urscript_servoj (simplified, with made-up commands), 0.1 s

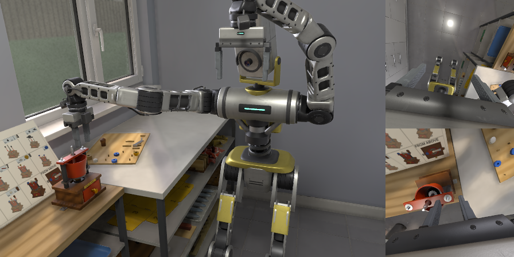R joints 103 15 83 73 79 97 1, 349 -602 207, 0 0 -100, -100 0 0, 42. L joints 147 -3 -116 43 -32 115 -134, 404 13 485, 0 0 -100, 0 -100 0, 110. Torso joints 359. Base. Camera 1202 189 624, -88 -35 -33, -36 93 -3
right: servoj([1.7940, 0.2556, 1.4546, 1.2780, 1.3819, 1.6885, 0.0133])
right: rq_move(158)
left: servoj([2.5625, -0.0527, -2.0198, 0.7477, -0.5504, 2.0076, -2.3396])
left: rq_move(0)
set_torso([0.359])
set_base([0.000, 0.000, 0.0000])

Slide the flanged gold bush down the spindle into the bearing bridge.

right: servoj([1.8121, 0.2419, 1.4267, 1.3830, 1.3561, 1.6847, -0.1110])
left: servoj([2.5615, -0.0547, -2.0201, 0.7448, -0.5507, 2.0084, -2.3403])
set_base([0.000, 0.000, -0.0001])
